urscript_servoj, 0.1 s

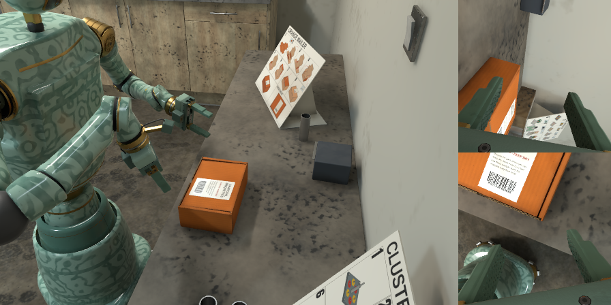R joints 80 46 -69 128 103 -106 73, 451 -134 178, 27 22 -94, 61 -79 0, 70. L joints -8 40 -17 137 -3 -35 141, 459 200 136, 93 -32 -19, 18 -6 98, 70. Torso joints 273. Base. Camera 813 -772 758, -23 78 -58, 96 27 -2
servoj([1.3961, 0.8065, -1.2010, 2.2329, 1.8038, -1.8508, 1.2703]) # right
rq_move(92) # right
servoj([-0.1425, 0.6987, -0.2881, 2.3867, -0.0523, -0.6069, 2.4651]) # left
rq_move(94) # left
set_torso([0.273])
set_base([0.000, 0.000, 0.0000])

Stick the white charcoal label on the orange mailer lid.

halt
